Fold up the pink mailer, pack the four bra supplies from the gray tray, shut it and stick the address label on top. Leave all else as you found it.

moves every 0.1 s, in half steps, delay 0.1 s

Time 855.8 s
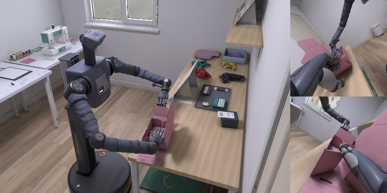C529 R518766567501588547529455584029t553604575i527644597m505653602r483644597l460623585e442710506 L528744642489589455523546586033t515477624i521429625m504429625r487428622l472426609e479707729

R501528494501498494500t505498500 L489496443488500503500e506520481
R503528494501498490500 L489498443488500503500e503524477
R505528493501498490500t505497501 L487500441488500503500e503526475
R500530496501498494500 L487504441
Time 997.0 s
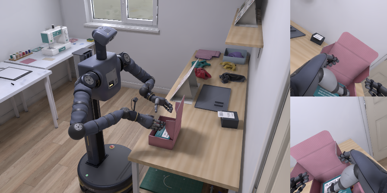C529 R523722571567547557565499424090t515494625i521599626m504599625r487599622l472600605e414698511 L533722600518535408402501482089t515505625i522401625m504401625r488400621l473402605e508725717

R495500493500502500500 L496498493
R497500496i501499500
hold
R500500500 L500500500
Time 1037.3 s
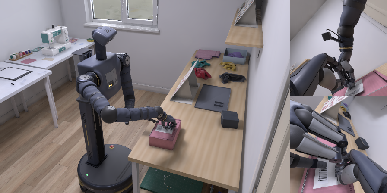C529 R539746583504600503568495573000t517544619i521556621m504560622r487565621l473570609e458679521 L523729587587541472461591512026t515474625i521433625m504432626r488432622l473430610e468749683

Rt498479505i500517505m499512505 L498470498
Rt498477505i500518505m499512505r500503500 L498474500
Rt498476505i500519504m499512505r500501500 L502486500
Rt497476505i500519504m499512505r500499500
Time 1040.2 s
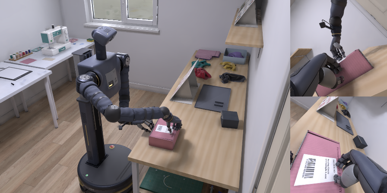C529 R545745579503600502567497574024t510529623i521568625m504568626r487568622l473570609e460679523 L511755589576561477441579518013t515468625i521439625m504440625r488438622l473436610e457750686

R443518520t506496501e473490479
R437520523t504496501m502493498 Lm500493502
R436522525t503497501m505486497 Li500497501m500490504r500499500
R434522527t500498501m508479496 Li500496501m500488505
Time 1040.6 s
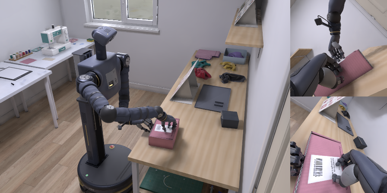C529 R537744581506600502569495572036t516527624i521568625m494587628r487568622l473570609e455676519 L510755589576561476442579518008t515468625i521442625m504447621r488441621l473436610e456750686

R430522528m512472495 Li500495501m500485506r500496501
R428522529 Li500493502m500482507r499494503
R459520510t503494501 Lm500484505
R484518503501498504500t504493501m500502501 Li500498500m500486504r499500500
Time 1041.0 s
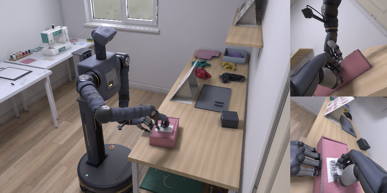C529 R526745585504600502568496573020t513530624i521568625m505563624r487568622l473570609e451675516 L511755590576561477442579517012t515468625i521438625m504442624r488438622l473436610e456750686

Rt505492501m499506502 Li500499500m500487504r500501499
Rt505491502 Li500501500m500488503
Rt505491502 Li500502500
Rt505492502
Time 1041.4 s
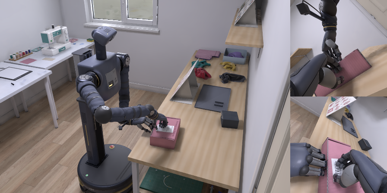C529 R525745586503600502567496574024t514528623i521568625m504567625r487568622l473570609e451675516 L511756589575561477441579518016t515468625i521437626m504438626r487438621l473436610e457750686

R496516499t505492502
Lm500491502
Lm500492502
Rt503494501
Lm499493502
L505498497m499493501
Rt502496501 Lm499494501
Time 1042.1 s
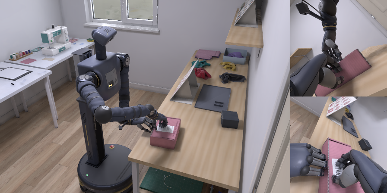C529 R524745586502600502567497574029t516523625i521568625m504567625r487568622l473570609e451675516 L511756589575561477441579518015t515468625i521438626m504437626r487438621l473436610e457750686

Rt502497501
R498514498t501492501i500505500m500505500r500505500l500505500 L502498500t500504500i500496500m500491501r500496500l500496500
R499496496t501482500i500513500m500514500r500512500l500513500e497488496 L488496502t500512500i500488500m500482500r500489500l501490500
R501474496500500500500t501476499i500516500m500516500r500512500l501512500 L477488507t500520500i500480500m501471498r500483500l500484500
R503442493502496498500t499485499r500512500 L477456507500496500500t500519500i500482500r501486501l500482500
R499422486502492500500t498499499l500504500 L486424511500492500500m500494499r500487500
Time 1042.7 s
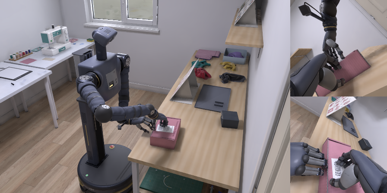C529 R525743585502600502567497574055t517509625i521579626m504579625r487578622l473581609e451673516 L509755590575562477441579518040t515479625i521427626m504419626r487428621l473426610e455751687

R495436456t498506500l499504500 L501420524500492500500m500505501l500493499
R491460426502500500500 L519430543502494498500e505496517
R491476412502504500500 L534450558501498496500r500499500
R488480411502504500500 L542464569499500496500
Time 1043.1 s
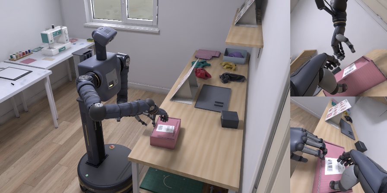C529 R524729576503600503565496576061t515508624i521584625m504584625r487585622l472587609e443669512 L509738596577561481440579515060t515491625i521416626m504414625r487415622l473413609e453750687

R488482411502504500500 L546472577497500496500
R488480411502506498500e452498485 L546472577497500495500
R488482411502506498500e455492487 L545472575
R489482416500504500500 L545472575499498496500
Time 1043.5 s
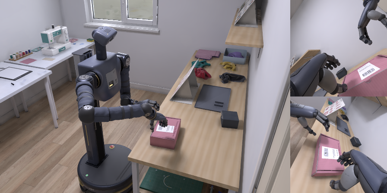C529 R521724553504600505568494573060t515509624i521584625m504584625r487585622l472587609e429668507 L520730614579558480443581514060t515491625i521416626m504415626r487415622l473413609e460748705

R494488448500502500500 L546472577499498496500e533480571
R499496484500502500500 L543474571499500496500
L527484544
hold
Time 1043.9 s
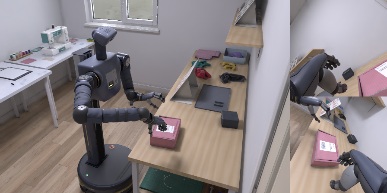C529 R520723544505600505570493572060t515509624i521584625m504584625r487585622l472587609e426668506 L530724629580556479445583514060t515491625i521416626m504415626r487415622l473413609e465744719

hold
hold
L500500500
hold
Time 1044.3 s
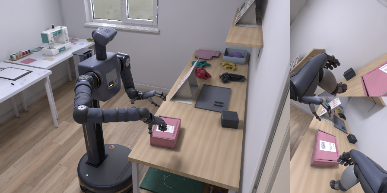C529 R520723544504600505570493572060t515509624i521584625m504584625r487585622l472587609e426668506 L530724629580556480445583514060t515491625i521416626m504415626r487415622l473413609e465744719

L498500502
R500500502 L496498503
L496498503
hold
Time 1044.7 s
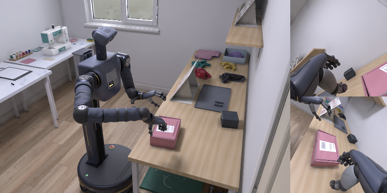C529 R520723545504600505570493572060t515509624i521584625m504584625r487585622l472587609e426668507 L530724630580556480445583514060t515491625i521416626m504415626r487415622l473413609e465744719

L500500502
hold
hold
hold
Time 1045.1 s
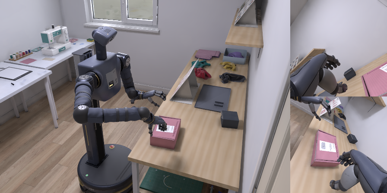C529 R520723545504600505570493572060t515509624i521584625m504584625r487585622l472587609e426668507 L530724630580556480445583514060t515491625i521416626m504415626r487415622l473413609e465744719

hold
hold
hold
hold
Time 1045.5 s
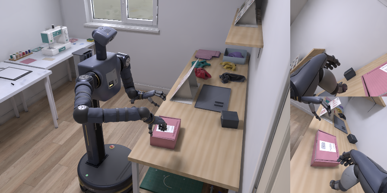C529 R520723545504600505570493572060t515509624i521584625m504584625r487585622l472587609e426668507 L530724630580556480445583514060t515491625i521416626m504415626r487415622l473413609e465744719

hold
hold
hold
hold
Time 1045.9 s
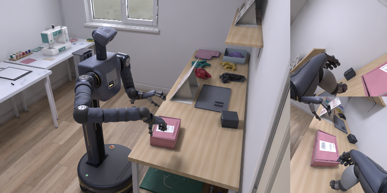C529 R520723545504600505570493572060t515509624i521584625m504584625r487585622l472587609e426668507 L530724630580556480445583514060t515491625i521416626m504415626r487415622l473413609e465744719

done
